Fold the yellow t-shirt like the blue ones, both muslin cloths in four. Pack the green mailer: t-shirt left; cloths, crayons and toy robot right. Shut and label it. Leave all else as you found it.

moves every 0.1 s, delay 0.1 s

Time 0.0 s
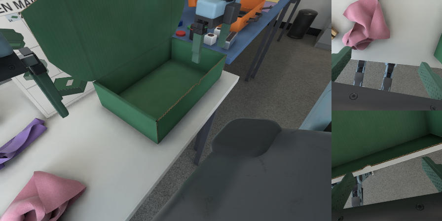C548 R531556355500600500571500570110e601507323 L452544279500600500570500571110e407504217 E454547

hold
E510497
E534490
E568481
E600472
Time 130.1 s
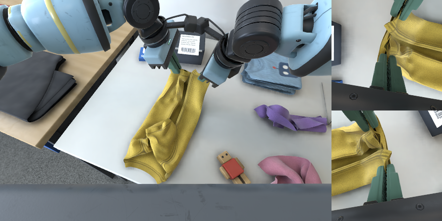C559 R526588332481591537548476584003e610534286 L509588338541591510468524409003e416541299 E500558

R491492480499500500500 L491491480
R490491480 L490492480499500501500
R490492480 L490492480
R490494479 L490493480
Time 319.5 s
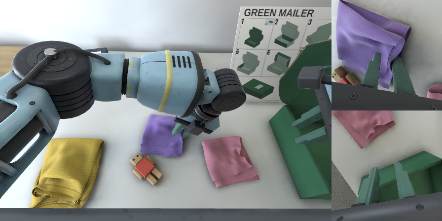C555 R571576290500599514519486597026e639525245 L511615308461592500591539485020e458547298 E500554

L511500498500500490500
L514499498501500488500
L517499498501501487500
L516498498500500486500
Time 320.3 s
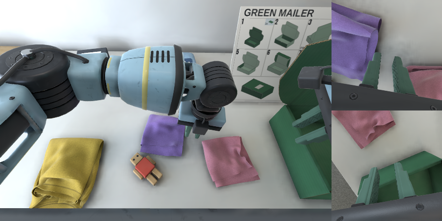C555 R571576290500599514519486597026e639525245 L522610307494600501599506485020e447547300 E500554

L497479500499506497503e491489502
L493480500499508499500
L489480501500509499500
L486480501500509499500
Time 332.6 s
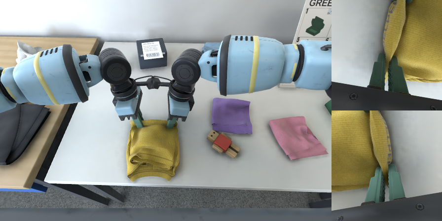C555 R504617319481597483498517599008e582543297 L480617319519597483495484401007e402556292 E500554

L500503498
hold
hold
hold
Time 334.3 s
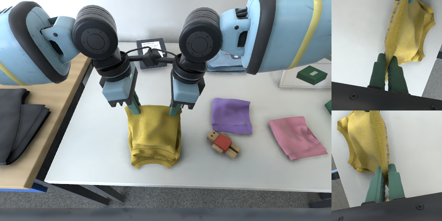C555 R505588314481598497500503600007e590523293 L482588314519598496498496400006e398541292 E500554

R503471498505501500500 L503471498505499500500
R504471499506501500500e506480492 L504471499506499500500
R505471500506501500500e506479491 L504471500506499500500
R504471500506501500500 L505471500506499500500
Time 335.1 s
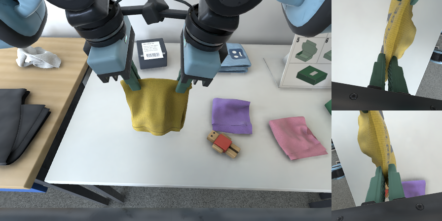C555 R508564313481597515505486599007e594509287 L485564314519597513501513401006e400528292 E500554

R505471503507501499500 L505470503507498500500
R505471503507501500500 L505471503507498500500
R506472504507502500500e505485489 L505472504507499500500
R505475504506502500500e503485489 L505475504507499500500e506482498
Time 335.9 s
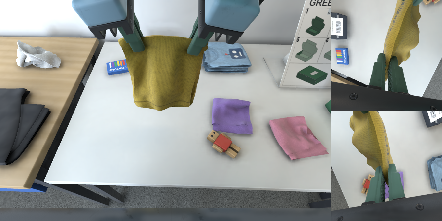C555 R513541315483593533507468594007e598498280 L489541316518593531504531405006e405514291 E500554

R501499501 L500498500
hold
hold
hold
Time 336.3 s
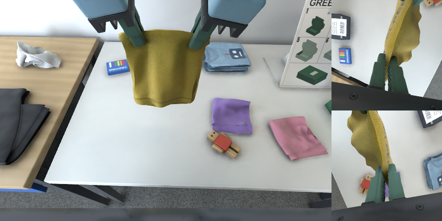C555 R513540315483592534507467594007e598499280 L490540316518593533505533406006e406513291 E500554

hold
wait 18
B500499500
B500498500
B500496500
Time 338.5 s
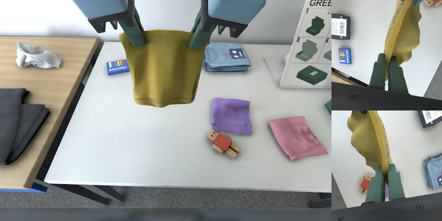C555 R513540315483592534507467594007e598499280 L490540316518593533505532406006e406513291 E500554

B499493500
B499491500
B499489500
B499487500
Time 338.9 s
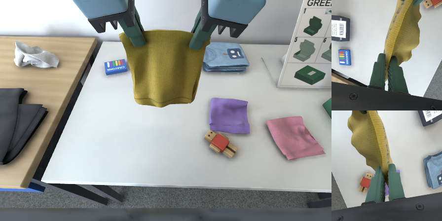C555 R513540315483592534507467594007e598499280 L490540316518593533505532406006e406513291 E500554

R500500500 B499485500
B499483500
B498481500
B498480500
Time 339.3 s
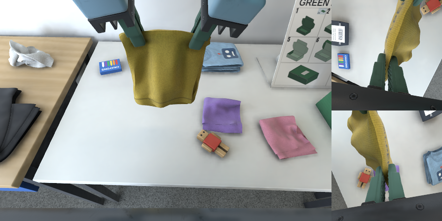C555 R513540315483592534507467594007e598499280 L490540316518593533505532406006e406513291 E500554

B498478500
B498476500
B498474500
B497472500
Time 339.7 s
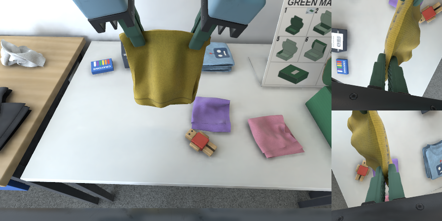C555 R513540315483592534507467594007e598499280 L490540316518593533505532406006e406513291 E500554

B497470500
B497469501
B497468501
B497467500
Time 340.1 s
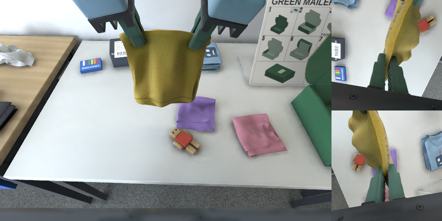C555 R513540315483592534507467594007e598499280 L490540316518593533505533406006e406513291 E500554

B497466500
B497465500
B497464500
B497462500
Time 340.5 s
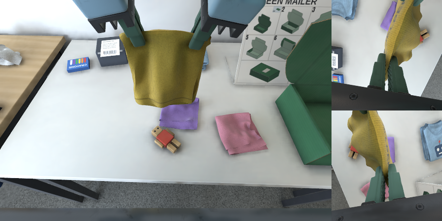C555 R513540315483592534507467594007e600499280 L490540316518593533505532406006e408513290 E500554

B497461500
B496461500
B496461500
B496460500
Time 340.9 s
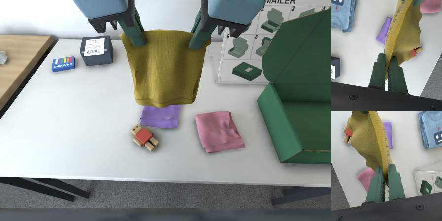C555 R513540315483592534507467594007e598499280 L490540316518593533505532406006e406513290 E500554

B497460500
B497460501
B496460501
B496459500
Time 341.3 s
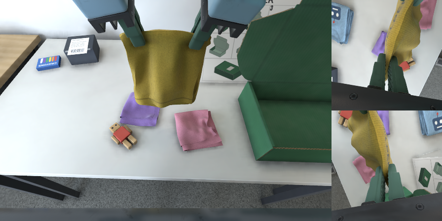C555 R513540315483592534507467594007e600499279 L490540316518593533505532406006e408513290 E500554

B496459500
B496460500
B497461500
B497461500
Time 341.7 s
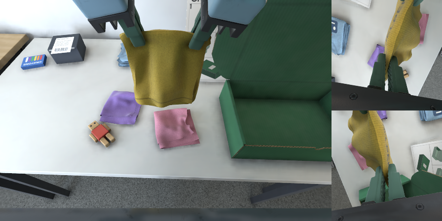C555 R513540315482592534507467594007e598499280 L490540316518593533505532406006e406513291 E500554

B497461500
B496462500
B496463500
B497464500
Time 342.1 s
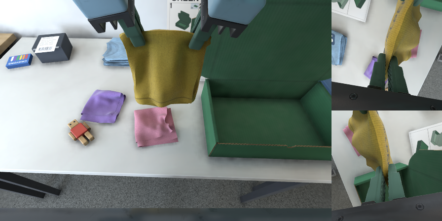C555 R513540315483592534507467594007e598499280 L490540316518593533505532406006e406513290 E500554

B497465500
L500500501 B497466501
B497467501
B497468500
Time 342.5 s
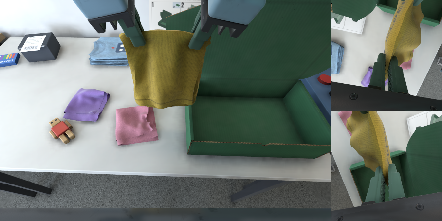C555 R513540315483592534507467594007e598499280 L490540316518593533505532406006e406513290 E500554

B497470500
B498471500
B498473500
B498475500
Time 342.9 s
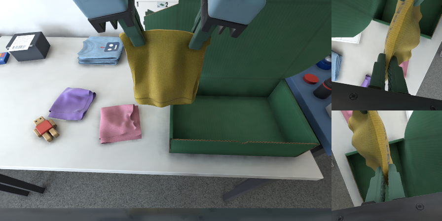C555 R513540315483592534507467594007e598499280 L490540316518593533505533406006e406513291 E500554

B497476500
B498478500
B498480500
B498482500
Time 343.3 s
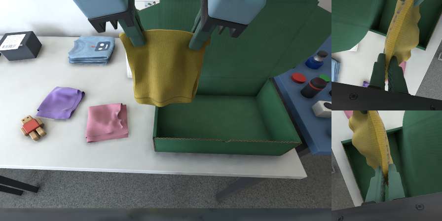C555 R513540315482592534507467594007e599499280 L490540316518593533505533406006e407513291 E500554

B499484500
B499486500
B499487500
B499489500
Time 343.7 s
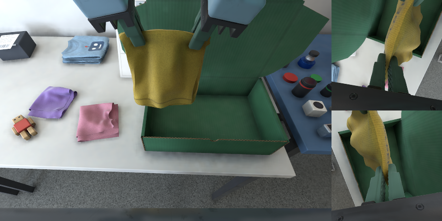C555 R513540315482592534507467594007e598499280 L490540316518593533505533406006e406513291 E500554

B499492500
B499495500
B500497500
hold
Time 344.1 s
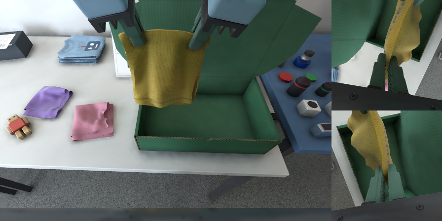C555 R513540315482592534507467594007e598499280 L490540316518593533505532406006e406513291 E500554

hold
hold
hold
hold
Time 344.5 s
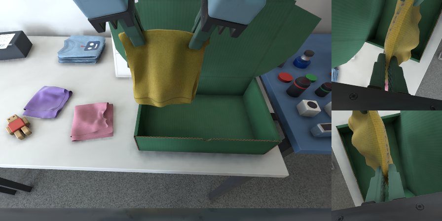C555 R513540315483592534507467594007e598499280 L490540316518593533505532406006e406513291 E500554

hold
hold
hold
hold
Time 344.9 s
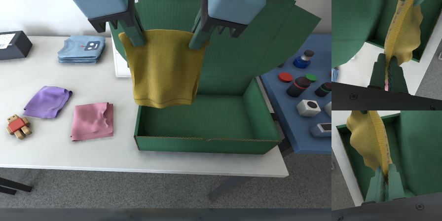C555 R513540315483592534507467594007e598499280 L490540316518593533505532406006e406513291 E500554

hold
hold
hold
hold
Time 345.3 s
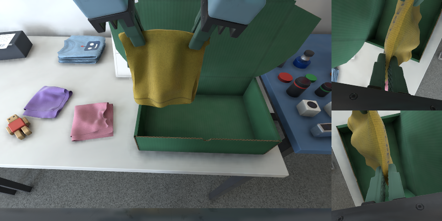C555 R513540315483592534507467594007e598499280 L490540316518593533505532406006e406513291 E500554

hold
hold
hold
hold
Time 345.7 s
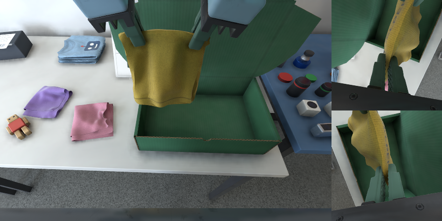C555 R513540315483592534507467594007e598499280 L490540316518593533505532406006e406513291 E500554

hold
hold
hold
hold
hold
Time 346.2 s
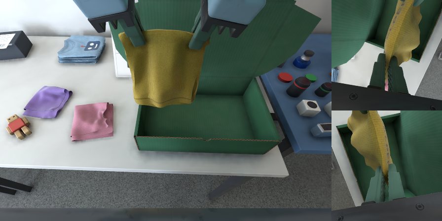C555 R513540315483592534507467594007e598499280 L490540316518593533505532406006e406513291 E500554

hold
R501502504501500500500 L501502504501500500500
R502504508502501500500 L503504508502500500500
R504506512503501500500 L504507511504499500500
R504508514504501500500 L504508514505499500500
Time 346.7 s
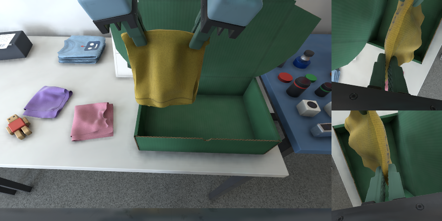C555 R514541318483592536508465593007e598499280 L490541318518592535505534406006e407514291 E500554

R505510517505501500500 L505510516505499500500
R505512519506501500500 L505512519505499500500
R505513519506501500500 L506513519506499500500
R505513519506501500500 L506514519507499500500
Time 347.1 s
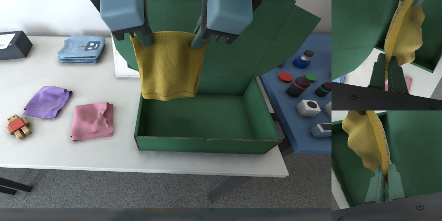C555 R516546325484589543509458590007e599503281 L493546326518589542506541409006e408516292 E500554

R505514519505502500500e503506502 L505514519506499499500
R504515518505502501500e502506502 L504515518505499499500
R504516518505501500500e502508503 L504515518505499500500
R505516517505500500500e502509503 L504516518505499500500
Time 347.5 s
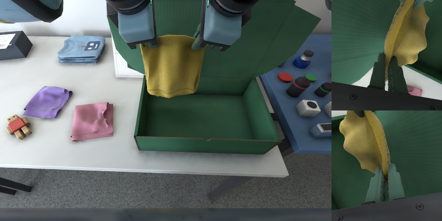C555 R518553334485585550511451586007e601507283 L495553335517585550508549413006e410521295 E500554

R504516517505501500500 L504517517505499500500
R503518515505501500500 L503518515505499500500
R501518514504501500500 L501518514504499500500
R501518512503501500500 L501518513504500500500
